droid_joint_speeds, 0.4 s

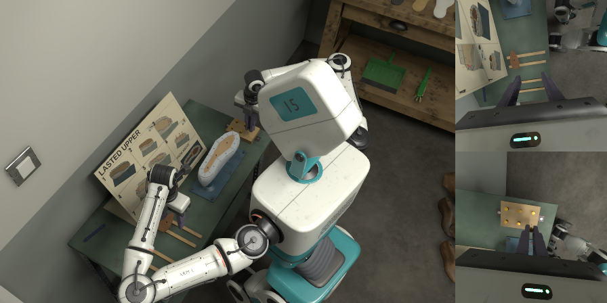R joints 99 48 -99 106 -85 85 -48, 450 -219 78, 0 0 -100, -96 -26 0, 9. L joints 105 74 -85 131 106 -101 -17, 320 293 167, 0 -1 -100, -97 -26 0, 56. Torso joints 305. Base. Camera -216 607 1359, 41 -43 -81, -71 -70 1

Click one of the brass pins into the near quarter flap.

[0.34, -0.25, 0.15, -0.07, 0.36, 0.29, 0.20, 1.00, 0.00, 0.00, 0.00, 0.00, 0.00, 0.00, 0.00, 0.57, 0.000, 0.000, 0.000, 0.000]
